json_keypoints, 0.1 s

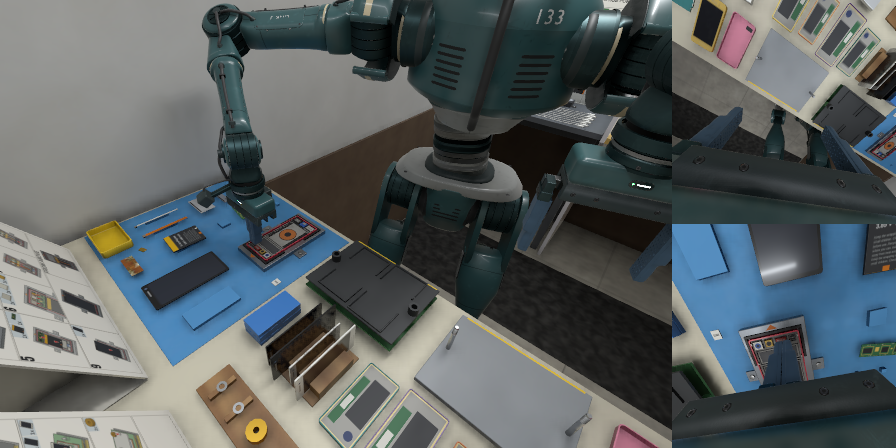R 316 -375 45, 0 0 -100, -35 -94 0, 0. L 386 158 272, 0 0 -100, 0 -100 0, 110. Base. Camera 763 -2 532, -73 -29 -62, -40 92 3
{"right": {"points": [315.5, -374.7, 165.5, 319.1, -365.6, 45.4, 312.1, -384.4, 45.5]}, "left": {"points": [385.5, 158.0, 392.2, 385.6, 92.9, 272.3, 385.5, 222.9, 272.2]}, "base": [0.0, 0.0, 0.000]}

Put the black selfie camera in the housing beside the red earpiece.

{"right": {"points": [293.8, -398.6, 173.5, 300.6, -380.8, 53.5, 287.4, -416.4, 53.5]}, "left": {"points": [385.7, 157.5, 392.0, 385.8, 92.5, 272.0, 385.8, 222.5, 272.0]}, "base": [-0.2, 0.0, 0.000]}
